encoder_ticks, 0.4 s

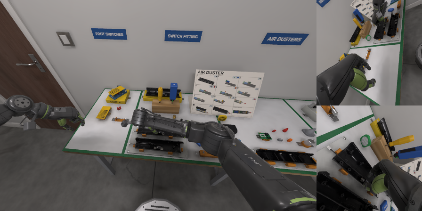R joints 62 -4 -86 72 27 -98 67, 490 47 55, -12 -38 -92, 99 -1 -12, 8, tips 16 30 124, 15 63 126, 6 44 74, -10 40 66, -21 39 60. L joints 32 85 -43 91 116 -56 -57, 421 443 141, 0 0 -100, -65 76 0, 18, tips 15 -24 124, 15 -70 125, 6 -43 74, -10 -40 66, -22 -39 60. Torso joints 464. Base. Camera 104 10 636, 71 5 -70, 7 -100 0
2756,1997,1073,2865,2356,935,2805,8,16,30,124,15,63,126,6,44,74,-10,40,66,-21,39,60,2414,3012,1559,3087,3365,1416,1402,18,15,-24,124,15,-70,125,6,-43,74,-10,-40,66,-22,-39,60,464,0,0,2048

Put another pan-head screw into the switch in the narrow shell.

2806,2005,1057,2875,2410,932,2810,8,16,30,125,15,63,126,6,44,74,-10,40,66,-21,39,60,2414,3012,1558,3087,3365,1417,1401,18,15,-23,124,15,-70,125,6,-43,74,-10,-40,66,-22,-39,60,465,0,0,2048
